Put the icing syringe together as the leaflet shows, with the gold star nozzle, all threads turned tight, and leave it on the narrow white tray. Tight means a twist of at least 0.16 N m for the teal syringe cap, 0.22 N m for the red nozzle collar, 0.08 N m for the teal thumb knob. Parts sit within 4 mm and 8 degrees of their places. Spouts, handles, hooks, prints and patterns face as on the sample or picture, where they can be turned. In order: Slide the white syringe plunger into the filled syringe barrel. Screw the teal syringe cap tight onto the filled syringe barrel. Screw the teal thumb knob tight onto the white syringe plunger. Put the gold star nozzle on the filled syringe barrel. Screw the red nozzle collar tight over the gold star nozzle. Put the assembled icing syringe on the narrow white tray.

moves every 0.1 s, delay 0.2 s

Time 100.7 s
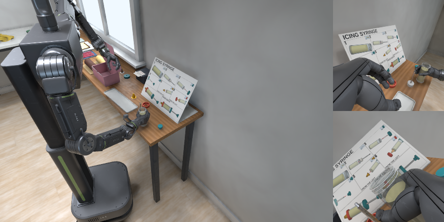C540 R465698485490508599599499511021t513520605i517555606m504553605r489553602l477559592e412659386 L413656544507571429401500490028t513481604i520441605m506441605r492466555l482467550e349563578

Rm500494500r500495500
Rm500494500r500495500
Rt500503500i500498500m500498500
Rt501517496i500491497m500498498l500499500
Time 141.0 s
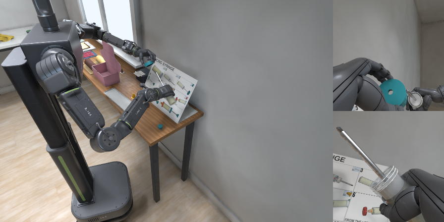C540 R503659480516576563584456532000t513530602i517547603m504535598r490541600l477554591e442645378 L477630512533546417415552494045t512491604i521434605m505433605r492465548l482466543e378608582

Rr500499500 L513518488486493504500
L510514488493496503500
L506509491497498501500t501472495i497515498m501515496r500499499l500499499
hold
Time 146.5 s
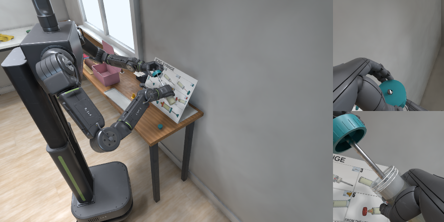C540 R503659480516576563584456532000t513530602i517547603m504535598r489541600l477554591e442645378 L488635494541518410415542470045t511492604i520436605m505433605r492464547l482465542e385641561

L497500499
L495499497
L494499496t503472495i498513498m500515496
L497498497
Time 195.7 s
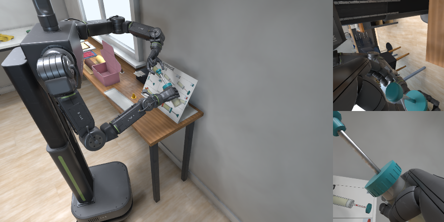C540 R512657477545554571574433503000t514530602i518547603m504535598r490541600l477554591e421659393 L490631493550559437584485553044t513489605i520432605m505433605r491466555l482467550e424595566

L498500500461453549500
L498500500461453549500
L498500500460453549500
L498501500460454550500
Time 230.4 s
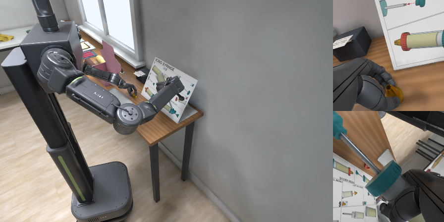C540 R501651480522534592412547504000t513531601i517547603m504535598r490541600l477554591e466621382 L441713549529594483451499413020t513477605i520445605m505444605r492466556l483467550e345647547

Lt500496498i500502499m500501499r500500499
Lt500490497i499503498m500503498r500500498l500500499
Lt501490497m500504499r500500497l500500498
Lt501492498i499503499
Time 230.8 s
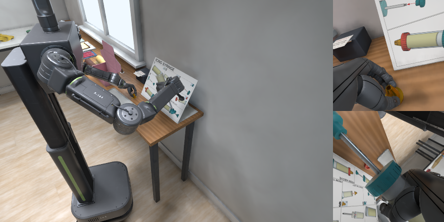C540 R501651480522534592412547504000t513531601i517547603m504535598r490541600l477554591e466621382 L441713549529594483451499413016t513476605i520449605m505445605r492466556l483467550e345647547

Lr500500497l500500498
Ll500500498
Lr500500498
Lt501492498i499504499r500500498l501499498
Lr500500498
L499496499m500504499r500500498l500499498
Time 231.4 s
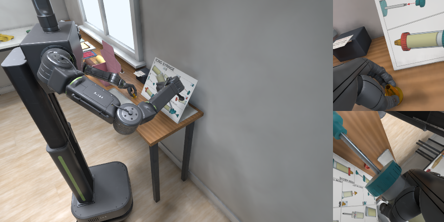C540 R501651480522534592412547504000t513531601i517547603m504535598r490541600l477554591e466621382 L441713549529594483451499413015t513474604i520448605m505445605r492467552l482467547e345647547

L499489499t501491498r500499498e500495508
L499477499
L499464499i500505499m500505498l500499499
L505456496499502499500r500499499
L515454489497504499500t501491497i499505498
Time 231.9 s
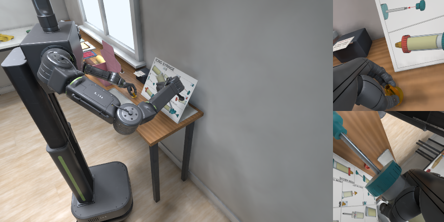C540 R501651480522534592412547504000t513531601i517547603m504535598r490541600l477554591e466622382 L441710549529594483451499413015t513474604i520448605m505445605r492466549l482466544e345645549

L528455479494507497500t501490497
L541457469491510496500r500499499e533505512
L550458461489514494500
L553456457488516492500
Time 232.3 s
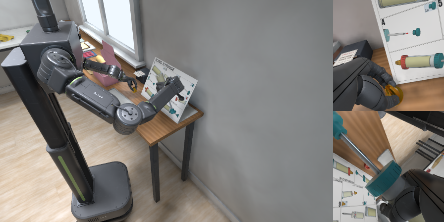C540 R501651480522534592412547504000t513531601i517547603m504535598r490541600l477554591e466622382 L444696546530593479448498414015t513474604i520449605m505445605r492465548l482465543e346643553

L551453456488518491500
L548449455489520489500
R498499499 L544445455491521488500
L540441455492522486500
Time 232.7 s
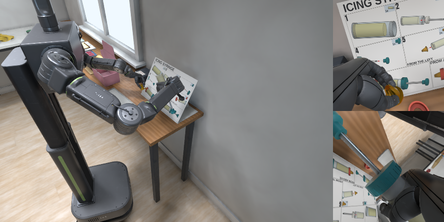C540 R501651480522534592412547504000t513531601i517547603m504535598r490541600l477554591e466622382 L459685535532588466437492422015t513474604i520448605m505445605r492464547l482465543e359646556

L536438456493523485500e543495507
L532436456494523483500e542493507
L528434456495524482500
L524432457496524481500
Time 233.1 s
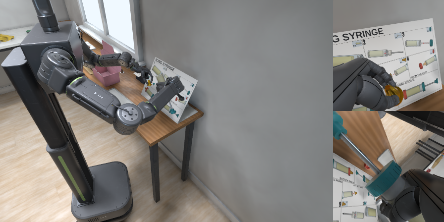C540 R501651480522534592412547504000t513531601i517547603m504535598r490541600l477554591e466622382 L475665518533579448419496442015t513474604i520448605m505445605r492464547l482465543e373646557

L519429457497524479500
L514428459498524478500
L510433460499522478500
L508444463500520480500
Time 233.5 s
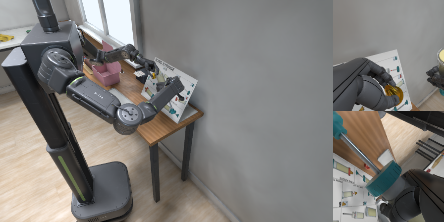C540 R501651480522534592412547504000t513531601i517547603m504535598r490541600l477554591e466622382 L484643504532570437407511465015t513474604i520448605m505445605r492464547l482465543e386643559

L507462469500515484500
L507485476500510490500
L506500485
Rr500497499 L503505492
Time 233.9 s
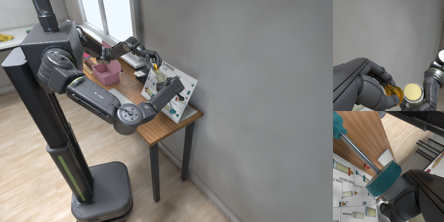C540 R501651480522534592412547504000t513531601i517547603m504535598r490541600l477554591e466622382 L487624492532564430406532487015t513474604i520448605m505445605r492464547l482465543e397640559

L501503497
hold
Rr500501500
hold
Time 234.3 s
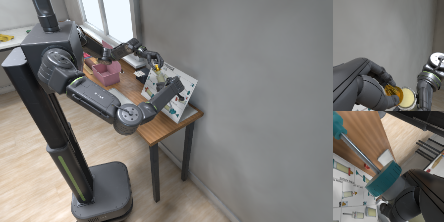C540 R501651480522534592412547504000t513531601i517547603m504535598r489540600l477554591e466622382 L489624488531562428407536491015t513474604i520448605m505445605r492464547l482465543e399641557

L499499499t502490497m499506498
Rr501496499 L499499495501499500500
L499499490503499501500
L499499486505499502500
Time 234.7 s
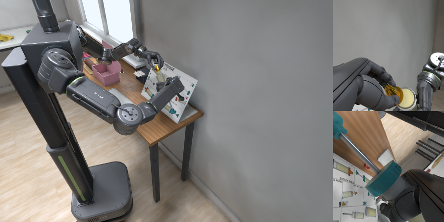C540 R501651480522534592412547504000t513531601i517547603m504535598r489542600l476554591e466622382 L489624488531562428407536491014t513474604i520448605m505445605r492464547l482465543e399641557

Rt499520492r500499499 L500499484506499502500
L500500485505499501500
L501502489504499501500
L501503493t500490497
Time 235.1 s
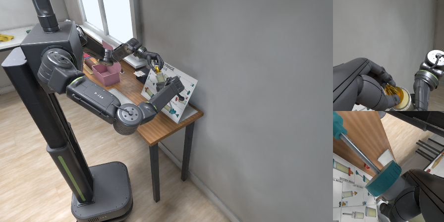C540 R501651480522534592412547504000t513531601i517547603m504535598r490540600l477554591e466622382 L489625484531566432407534491014t514474604i520448605m504446605r492464547l482465543e402642554

L500504496
L500503498
L500503498
L499502499
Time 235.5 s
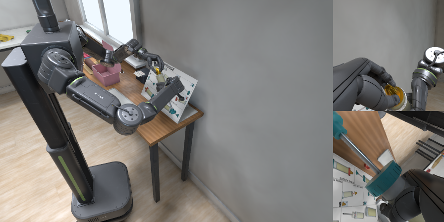C540 R501651480522534592412547504000t513531601i517547603m504535598r489540600l477554591e466622382 L490626482531568433406534491014t514474604i520448605m504446605r492464547l482465543e405642552

L499502499
hold
Lt499490497i500504499
L498500500
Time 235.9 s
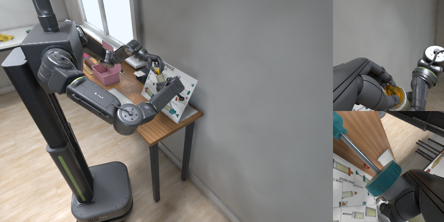C540 R501651480522533592412547504000t513531601i517547603m504535598r489540600l477554591e466622382 L490627481531568433406534491014t514474604i520449605m504446605r492464547l482465543e404643551

hold
hold
Lt500495499i499502500m500503499
Lt501500500i499500500m500501500
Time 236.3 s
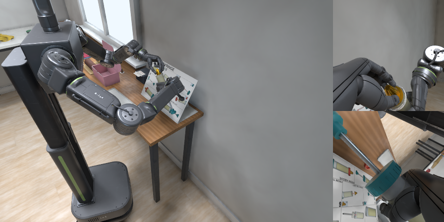C540 R501651480522533592412547504000t513531601i517547603m504535598r489540600l477554591e466622382 L490627481531568433406534491014t513474604i520449605m504446605r492464547l482465543e404643551

Lt500501500i500499500m500499500
Lt500501500i500498500m500498500
Lt500502500i500497500m500497500
Lt500503500i500497500m500497500
Lt500506500i500494500m500495500r500500502l500501502
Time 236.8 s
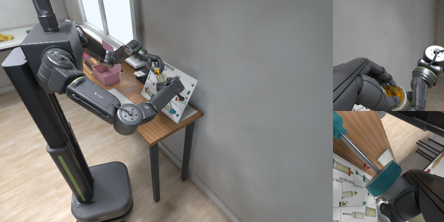C540 R501651480522533592412547504000t513531601i517547603m504535598r489541600l477554591e466622382 L490627481531568434406534491018t513476605i520447605m504444605r492464547l482465543e404643551

Lt500504500m501497500r500501503l500501503
Li500496500r500503504l500502504
Lr500501505l500500503
L497495502t500504500i500496500m500497500l500500501
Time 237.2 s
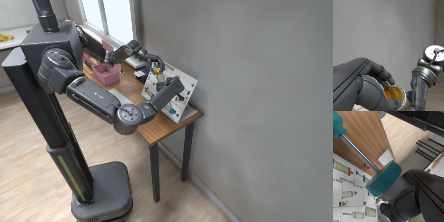C540 R501651480522534592412547504000t513531601i517547603m504535598r489541600l477554591e466622382 L490627481531568433406534491026t513480605i520443605m504440605r492464548l482465544e404643551

L494490505r500499503l500500501
L490480511r500500502l501501503
L485469517501500500500
L487472523507500499500t500505500i500495500m500496500l500500501
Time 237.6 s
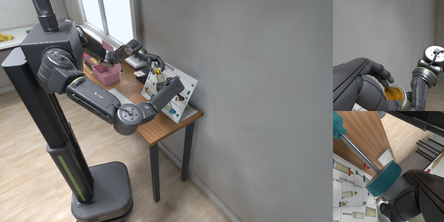C540 R501651480522534592412547504000t513531601i517547603m504535598r489541600l477554591e466622382 L490626482531568433406534491034t513484605i520438605m505437605r492466554l482466547e404642552

L492489525516500498500t500510500i500490500m500490500
L499513527526501496500t500514500i500486500m500486500
L502536528534503496500
L500553529538505496500l501501501
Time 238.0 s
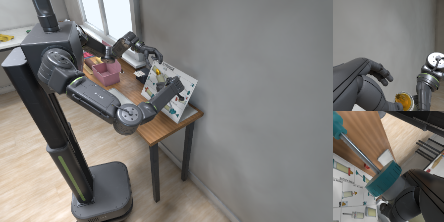C540 R501651480522534592412547504000t513531601i517547603m504535598r489541600l477554591e466622382 L486618488532572438407535493044t513489605i520432605m505432605r492466555l482467550e404637558

L494565530540507497500
L488572530540509497500e476492517
L483575529538511498500
L479577528535512499500
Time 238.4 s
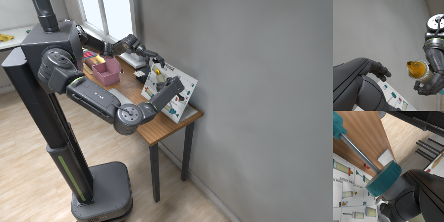C540 R501651480522534592412547504000t513531601i517547603m504535598r489541600l477554591e466622382 L487633498533589468409539512065t513499605i520422605m505422605r492466555l482467550e400633564

L476578526533513501500
L473578524531514501500
L472577523529514502500
L470577523528515502500
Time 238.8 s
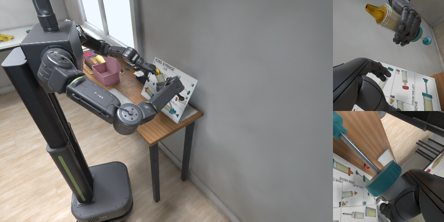C540 R501651480522534592412547504000t513531601i517547603m504535598r489541600l477554591e466621382 L481658509533594502412530538065t513500605i520422605m505422605r492466555l482468550e391632568

L468576522527516502500
L469572520524515502500
L473565516519513502500
L480553511513509502500
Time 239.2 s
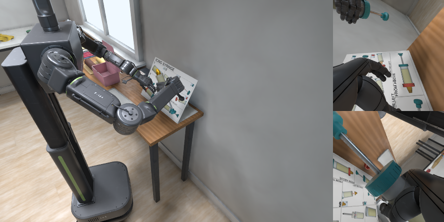C540 R501651480522534592412547504000t513531601i517547603m504535598r489541600l477554591e466621382 L473683517534590526420513559065t513500605i520422605m505422605r492466555l482468550e384633569

L488541505508505501500e499509492
L494527502e502507494
Le503504496
hold
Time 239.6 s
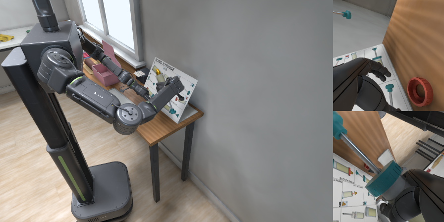C540 R501651480522534592412547504000t513531601i517547603m504535598r489541600l477554591e466621382 L466702522536585538428500569065t513500605i520422605m505422605r492466555l482468550e380637567

hold
hold
L499505499
L498511498
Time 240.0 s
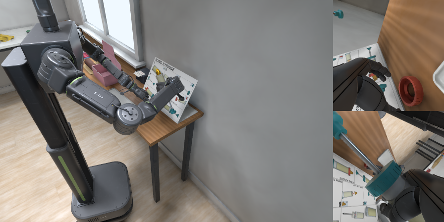C540 R501651480522534592412547504000t513531601i517547603m504535598r489541600l477554591e466621382 L465706522536585539428499569065t513500605i520422605m505422605r492466555l482468550e380638566

L498517498
L498520499
L499518499
L499515500
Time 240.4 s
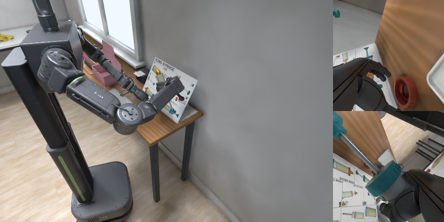C540 R501651480522534592412547504000t513531601i517547603m504535598r489541600l477554591e466621382 L465710522536585539428499569065t513500605i520422605m505422605r492466555l482468550e380639564

hold
L499504500
hold
Lt500498500i500503500m500503500
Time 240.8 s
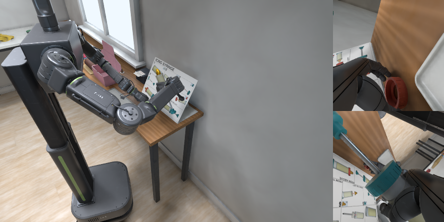C540 R501651480522534592412547504000t513531601i517547603m504535598r489541600l477554591e466621382 L465714522536585539428499569065t513500605i520422605m505422605r492466555l482468550e380641562

Lt500496500i500505500m500505500
Lt500496500i500505500m500505500
Lt500496500i500505500m500505500
Lt500496500i500505500m500505500
Lt500496500i500505500m500505500
